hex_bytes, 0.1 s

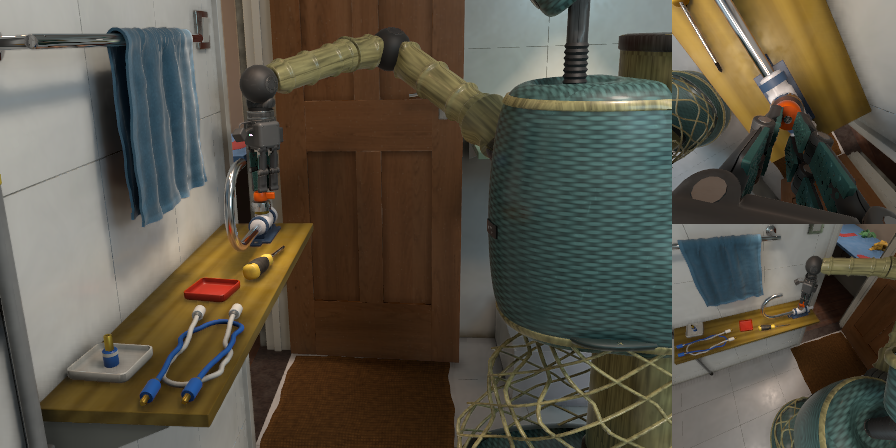R -181 329 1536, 0 100 0, -58 0 82, 16. Base. Camera 457, -1 27 96, 100 4 0

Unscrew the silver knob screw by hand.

8037F77FF7FD7FE81CCCC800800800
